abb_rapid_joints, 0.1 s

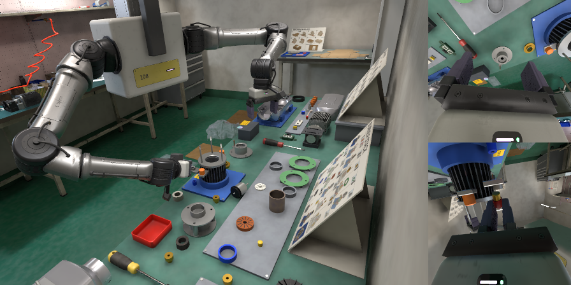R joints 51 49 -94 109 129 -44 84, 316 -95 119, -39 82 -43, -90 -43 0, 13. L joints 87 58 -104 126 79 -77 47, 401 251 232, 0 0 -100, -38 -92 0, 94. Torso joints 452. Base. Camera 1029 -589 637, -66 60 -45, 70 71 -8
T_ROB_R: MoveAbsJ [51.3,49.5,-94.4,108.7,128.8,-43.5,83.9], vmax, fine, tool0;
T_ROB_R: g_MoveTo 13.5;
T_ROB_L: MoveAbsJ [86.8,58.2,-104.1,126.3,78.6,-77.5,47.1], vmax, fine, tool0;
T_ROB_L: g_MoveTo 94.0;
Set_torso [451.6];
Set_base [0.0,0.0,0.0];

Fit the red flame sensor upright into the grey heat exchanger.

T_ROB_R: MoveAbsJ [43.0,47.3,-86.5,105.5,141.7,-49.3,72.9], vmax, fine, tool0;
T_ROB_R: g_MoveTo 0.0;
Set_base [0.0,0.1,0.0];
